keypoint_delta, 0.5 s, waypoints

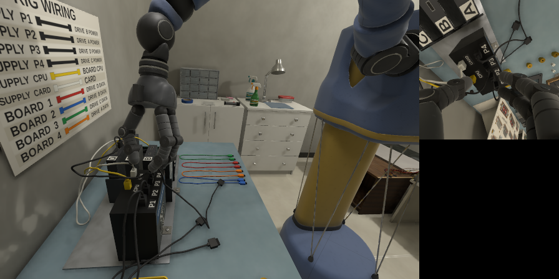R -120 218 361, -3 95 -31, 91 -10 -40, 45, tips 0 -41 177, 15 26 178, -15 27 178. Base. Camera 1231, 3 41 91, 100 -7 0

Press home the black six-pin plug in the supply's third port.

R500503501526497488472503512t500518500i500491500m500490500 B500500500
